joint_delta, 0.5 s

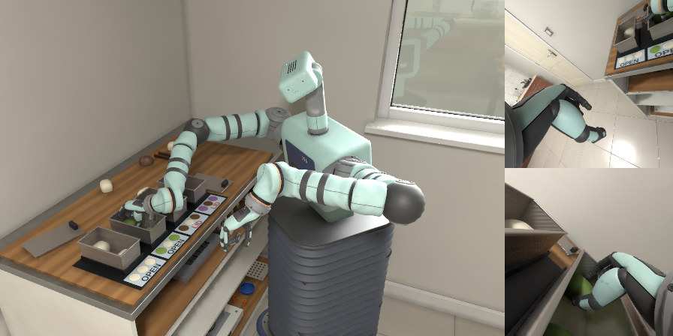R joints 104 29 -101 72 83 -111 157, 676 -137 55, 32 -28 -90, 60 -68 43, 24, tips 12 13 105, 13 62 105, 5 37 56. L joints 117 99 -91 132 101 -78 85, 461 271 185, 0 0 -100, -100 0 0, 26, tips 13 -13 105, 12 -65 105, 6 -37 62. Torso joints 196. Base. Camera 765 1055 849, -36 -81 -47, -91 41 -1

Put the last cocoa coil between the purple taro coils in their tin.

R551515523537575431520501t500500500i500503500m500499506 L499500500500499501500499t500500500i500501500m500500500 B500500500
